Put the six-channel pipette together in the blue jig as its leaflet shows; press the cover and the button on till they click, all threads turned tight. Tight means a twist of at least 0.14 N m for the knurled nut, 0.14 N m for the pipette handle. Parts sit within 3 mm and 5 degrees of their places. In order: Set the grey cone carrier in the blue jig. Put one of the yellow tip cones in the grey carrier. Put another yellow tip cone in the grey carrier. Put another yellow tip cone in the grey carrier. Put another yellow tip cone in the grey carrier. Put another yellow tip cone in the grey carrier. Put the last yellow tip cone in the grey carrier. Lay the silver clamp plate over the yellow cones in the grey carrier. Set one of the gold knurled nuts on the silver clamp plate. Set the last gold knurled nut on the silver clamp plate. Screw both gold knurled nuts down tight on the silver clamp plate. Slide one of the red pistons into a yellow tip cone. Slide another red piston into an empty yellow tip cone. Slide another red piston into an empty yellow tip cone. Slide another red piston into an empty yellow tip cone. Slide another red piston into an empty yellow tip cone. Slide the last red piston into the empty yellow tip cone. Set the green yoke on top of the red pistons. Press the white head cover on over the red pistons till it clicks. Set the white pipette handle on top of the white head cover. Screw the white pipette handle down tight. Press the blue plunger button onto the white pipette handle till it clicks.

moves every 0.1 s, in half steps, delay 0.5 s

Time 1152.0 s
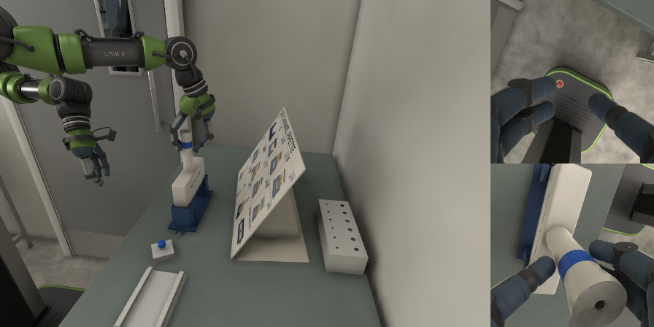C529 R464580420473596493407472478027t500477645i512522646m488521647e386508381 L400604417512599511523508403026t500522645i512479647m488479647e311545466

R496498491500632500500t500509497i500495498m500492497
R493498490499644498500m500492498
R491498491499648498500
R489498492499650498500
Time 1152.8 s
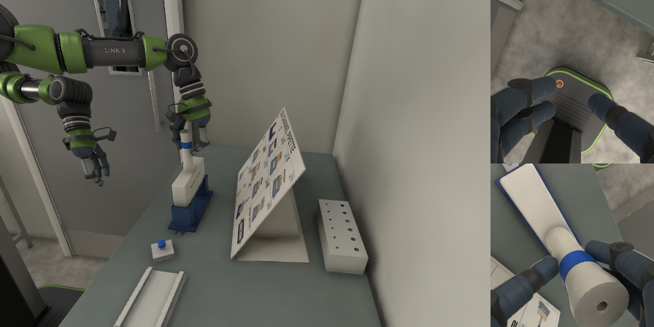C529 R464580419477596518425471559021t500481645i512519646m488519647e386508381 L400604417512599511523508403026t500522645i512479647m488479647e311545466

R489498501500650500500
R490496502501648502500
R491498504501648502500
R492498506501648502500
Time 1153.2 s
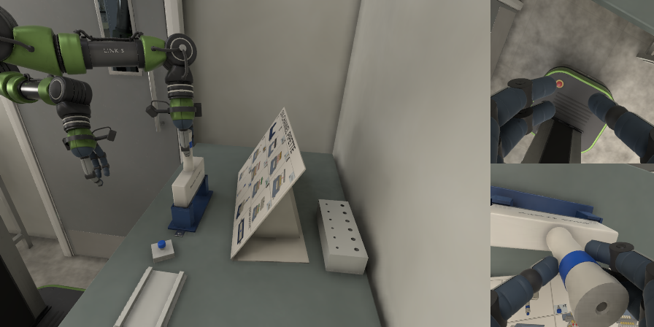C529 R463580418499596528495472596021t500481645i512519646m488519647e386508381 L400604417512599511523508403026t500522645i512479647m488479647e311545466

R494498505500650500500
R496498506500650500500
R496498506500650500500
R499496507501650502500
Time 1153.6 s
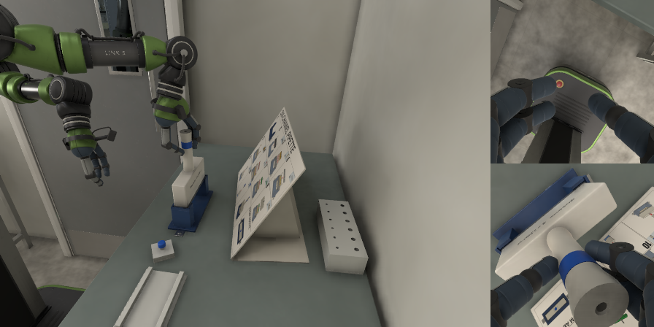C529 R462580419521596519569472567021t500481645i512519646m488519647e386508381 L400604417512599511523508403026t500522645i512479647m488479647e311545466

R501498506503650501500
R504498505502648499500
R505498502502648499500
R505498502502648499500
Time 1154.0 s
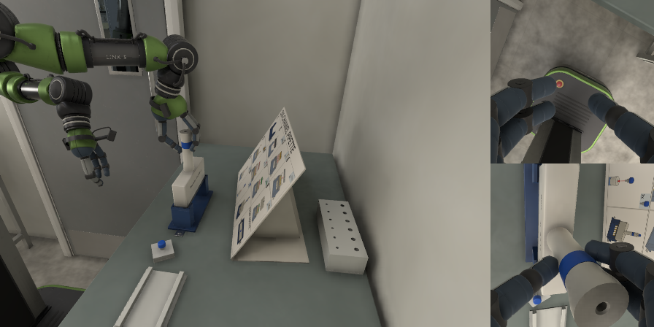C529 R462580420528596497596472493021t500481645i512519646m488519647e387507381 L400604417512599511523508403026t500522645i512479647m488479647e311545466

R504498500502650499500
R505498497502650499500
R505498496500646500500
R504498494499628498500
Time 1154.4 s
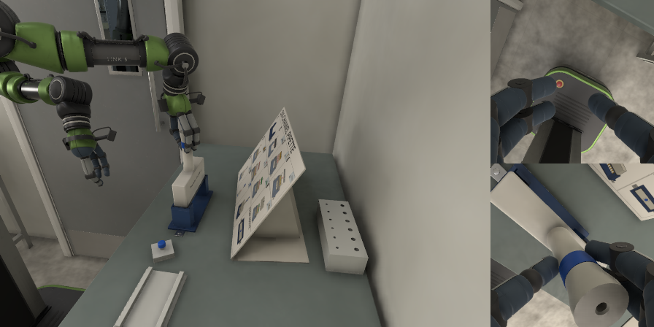C529 R463580420516596477558472423021t500481645i512519646m488519647e387507381 L400604417512599511523508403026t500522645i512479647m488479647e311545466

R501498493499604498500
R497498495501566497500
R496496497501534497500
hold
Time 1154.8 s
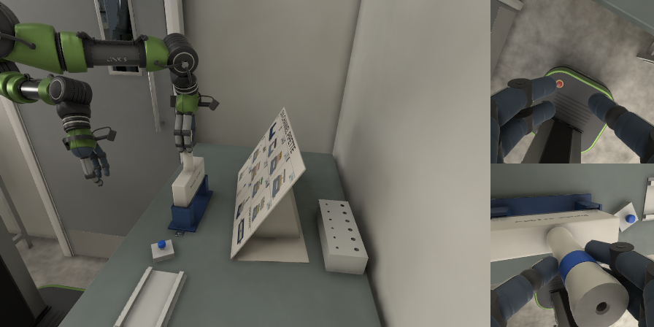C529 R463580421494596472480472406021t500481645i512519646m488519647e387507381 L400604417512599511523508403026t500522645i512479647m488479647e311545466

R496498497
hold
Rt500507498m500491497
hold
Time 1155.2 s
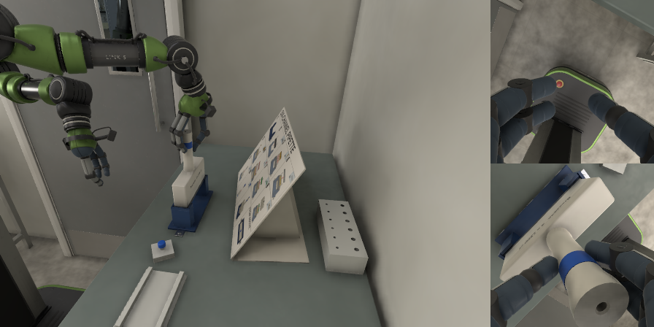C529 R464580420479596481428472436021t500481645i512519646m488519647e386508381 L400604417512599511523508403026t500522645i512479647m488479647e311545466

hold
R494498496
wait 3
Rt500506498i500497499m500494498
R496498497500498500500t500502500i500499500m500498500
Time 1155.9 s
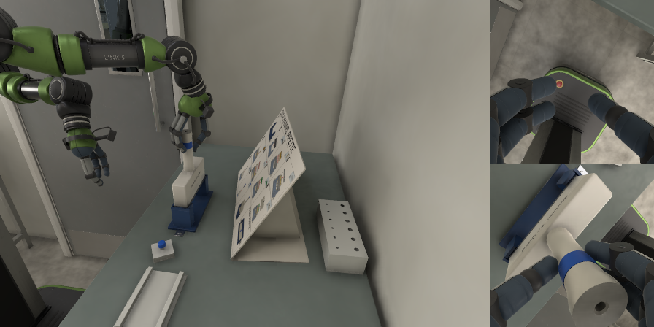C529 R464580420479596483425473440021t500481645i512519646m488519647e386509380 L400604417512599511523508403026t500522645i512479647m488479647e311545466

R496498497500496500500t500499500i500501500m500501500
R496498497501492502500t500498500i500502500m500502500
R497498499501480502500t500497500i500504500m500504500
R496498500500460500500t500497500i500504500m500504500
R495498503500430500500t500497500
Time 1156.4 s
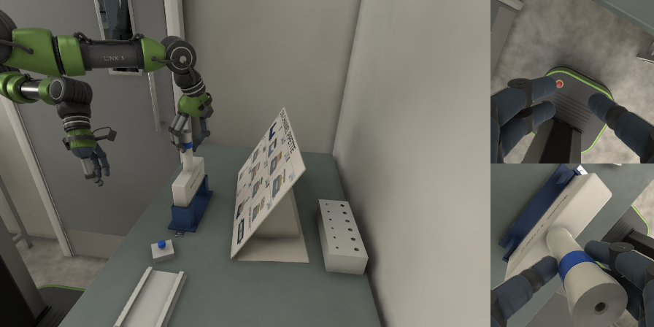C529 R464580420479596483425473440021t500480645i512518646m488518647e385510380 L400604417512599511523508403026t500522645i512479647m488479647e311545466

R493498503500404500500m500503500
R490498502500380500500i500502500
R490498502500364500500t500499500
R489496501502354499500
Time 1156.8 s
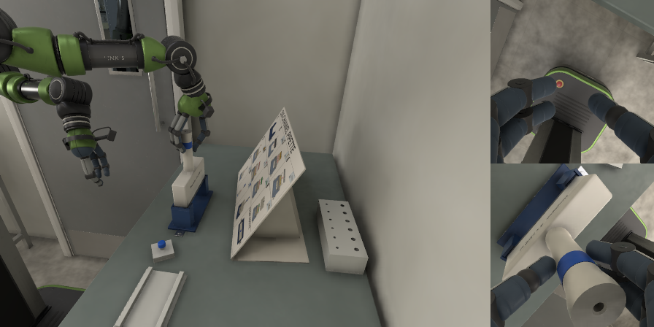C529 R464580420479596482428472437025t500478645i512520646m488520647e386509380 L400604417512599511523508403026t500522645i512479647m488479647e311545466

R490496498502352499500
R489496496503352501500
R489498492501352502500
R489498492501352502500
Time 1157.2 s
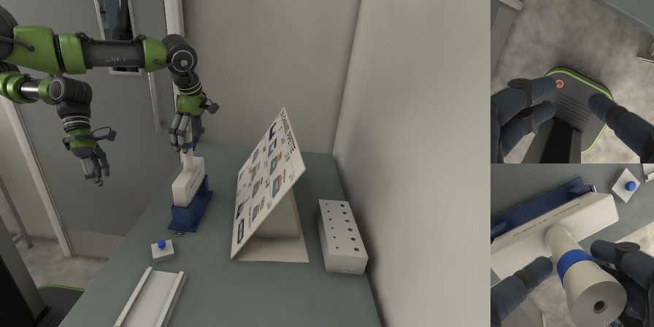C529 R463580420489596474465472411032t500475645i512523646m488524647e386508381 L400604417512599511523508403026t500522645i512479647m488479647e311545466

R491498491500352500500
R493498490500352500500
R495498489500352500500
R496498491498352501500
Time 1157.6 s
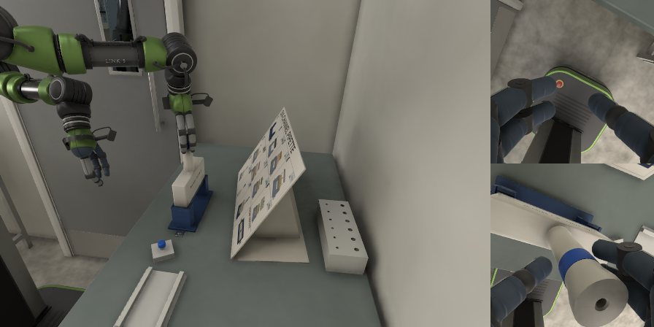C529 R462580420513596475542472414033t500474645i512525646m488525647e386508381 L400604417512599511523508403026t500522645i512479647m488479647e311545466

R498498490498350501500
R500498491498350501500
R500498491499350503500
R503498492498352501500
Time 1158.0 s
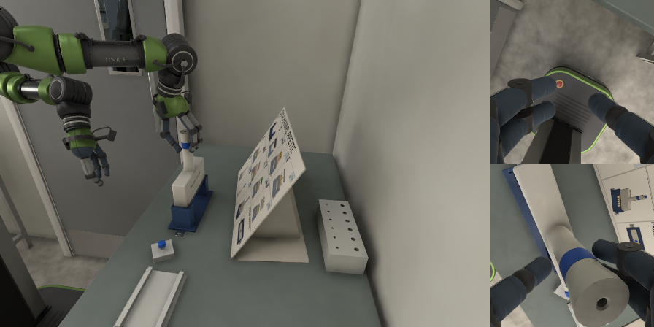C529 R462580419528596493592471474033t500474645i512525646m488525647e386508381 L400604417512599511523508403026t500522645i512479647m488479647e311545466

R504498494500352500500
R505498496500352500500
R505498497500352500500
R504496500499350498500
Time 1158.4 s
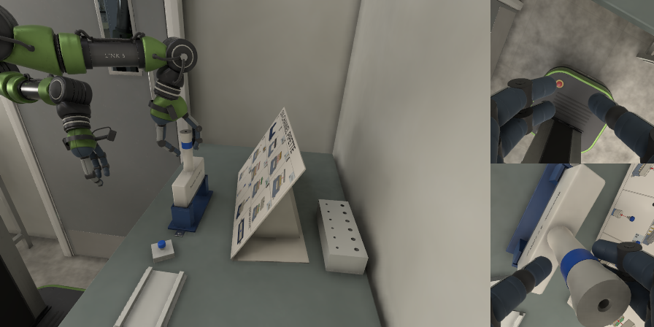C529 R462580419524596515580471553033t500474645i512525646m488525647e386508381 L400604417512599511523508403026t500522645i512479647m488479647e311545466

R505498502499350498500
R504498503499352498500
R504498505499352498500
R503498505499352498500
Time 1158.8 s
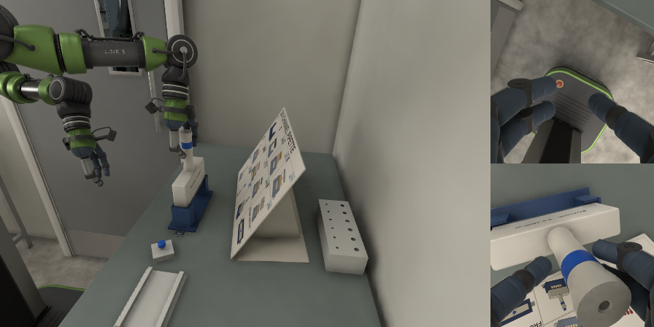C529 R463580418504596528514471595033t500474645i512525646m488525647e387508381 L400604417512599511523508403026t500522645i512479647m488479647e311545466

R500498504499354498500
R497498504501372497500
R495498503501396497500
R496498500502434499500
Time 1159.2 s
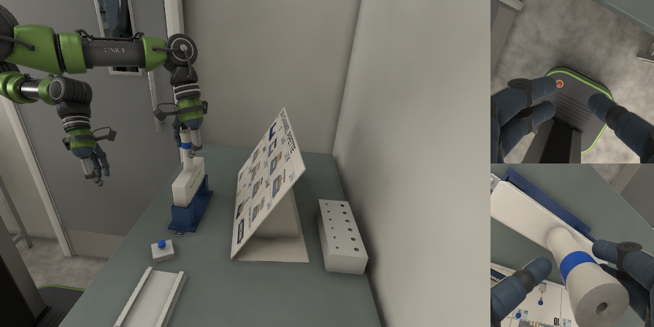C529 R464580419481596522438471573033t500474645i512525646m488525647e387508381 L400604417512599511523508403026t500522645i512479647m488479647e311545466

R495498498500466500500
hold
hold
hold
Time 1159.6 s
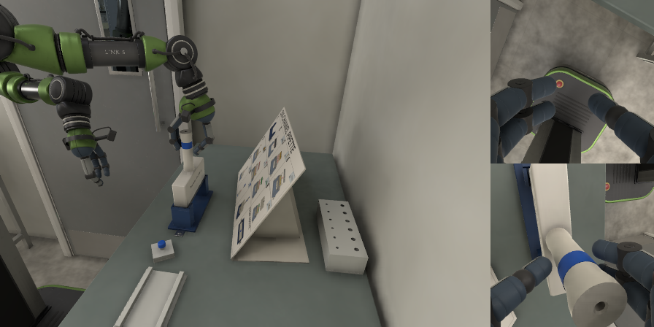C529 R464580419472596501404472504033t500474645i512525646m488525647e386508381 L400604417512599511523508403026t500522645i512479647m488479647e311545466

R497500499500502500500t500504501i500497501m500495500
R497498499500504500500t500510501i500489501m500489500
R499498498500508500500t500503499i500498500m500497499
R498498496500512500500t500502500i500497500m500497500
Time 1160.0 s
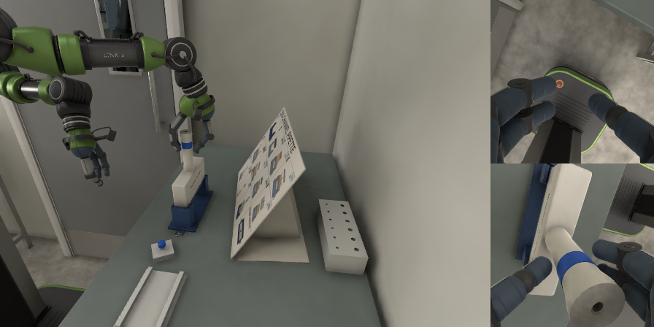C529 R464580420473596493407472476033t500474645i512525646m488525647e386509380 L400604417512599511523508403026t500522645i512479647m488479647e311545466

R498498496500526500500t500504499i500498499m500498499
R497498495500542500500t500508499i500494499m500495499
R497498495500566500500t500510497i500492498m500492498
R498498492500590500500t500511496i500492498m500491497
R498498490500614500500
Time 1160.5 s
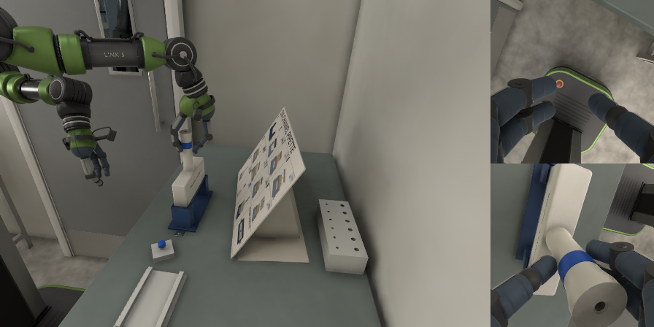C529 R464580420473596493407472478023t500479646i512519647m488519647e386509381 L400604417512599511523508403026t500522645i512479647m488479647e311545466

R495498489500632500500
R493498490499644498500
R491498491499648498500
R489498492497650499500
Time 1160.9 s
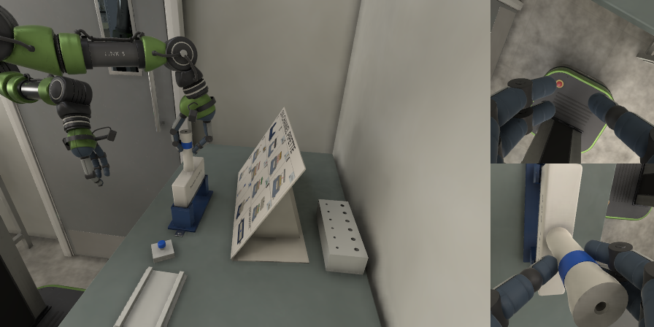C529 R464580420472596499404472497021t500480646i512518647m488519647e386508381 L400604417512599511523508403026t500522645i512479647m488479647e311545466

R488498493500648500500
R487496495500648500500
R488498497500648500500
R488498499499650503500
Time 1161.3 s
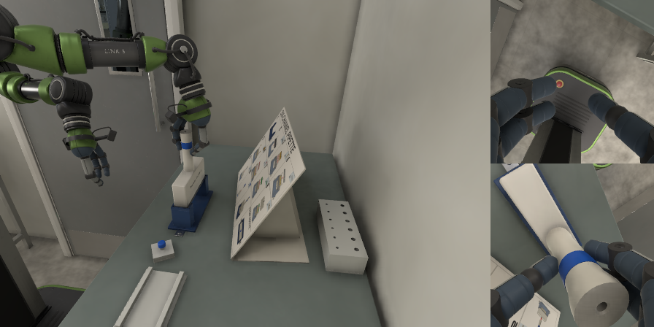C529 R464580419478596518425471559020t500481645i512518647m488519647e386508381 L400604417512599511523508403026t500522645i512479647m488479647e311545466

R489498501499650503500
R490496502501648502500
R491498504500648500500
R491498504500648500500
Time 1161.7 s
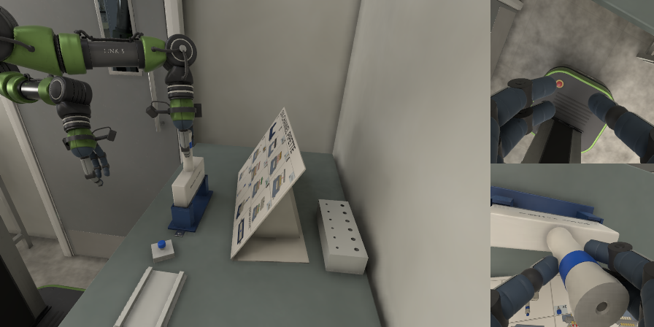C529 R463580419499596528495472596020t500481645i512518647m488519647e386509381 L400604417512599511523508403026t500522645i512479647m488479647e311545466

R494498505500650500500
R496498506501650502500
R498498505501650502500
R501496506501650502500
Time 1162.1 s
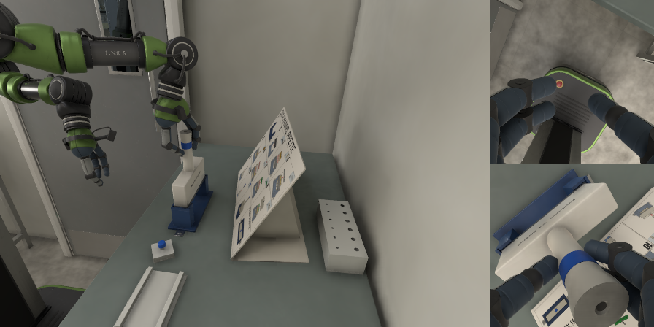C529 R462580419520596520569472567020t500481645i512518647m488519647e387507381 L400604417512599511523508403026t500522645i512479647m488479647e311545466

R501498506500650500500
R503498505502648499500
R504498503502648499500
R504496500502648499500
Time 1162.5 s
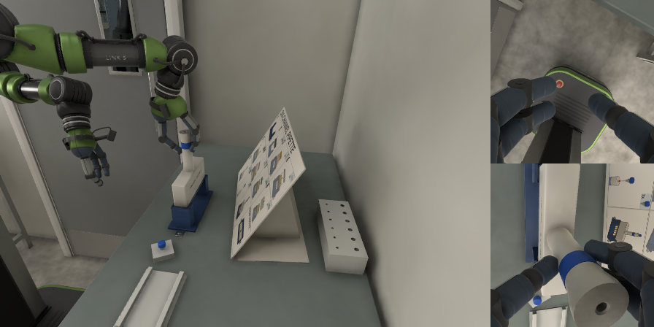C529 R462580420528596497596471493020t500481645i512518647m488519647e387507381 L400604417512599511523508403026t500522645i512479647m488479647e311545466

R504496500502650499500
R505498497500650500500
R505498496501646497500
R502498495501628497500
